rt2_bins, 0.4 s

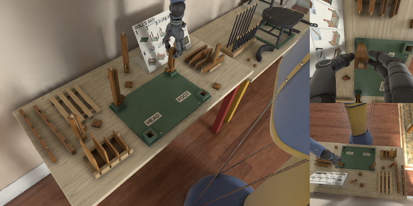R 640 -451 934, 0 0 -100, -93 38 0, 36, tips 0 -31 176, 15 28 178, -15 28 178. Base. Camera 317 528 1694, 26 -59 -77, -91 -42 2

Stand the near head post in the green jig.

0 128 128 153 128 128 128 188 128 127 128 128 129 128 128 129 128 128 128 128
